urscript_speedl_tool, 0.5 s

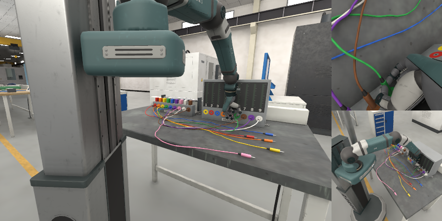R 416 217 871, 68 73 -8, -65 65 39, 0, tips 21 37 105, 19 57 108, 6 45 63. Base. Camera 260, 0 20 98, 100 0 0

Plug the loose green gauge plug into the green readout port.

speedl(in_tool([0.008, 0.002, -0.002, 0.00, 0.00, 0.00]), a=5)
rq_move(218)
set_thumb([-0.005, -0.028, 0.008])
set_index([-0.004, 0.023, 0.002])
set_middle([0.000, -0.002, 0.016])
set_base([0.000, 0.000, 0.002])
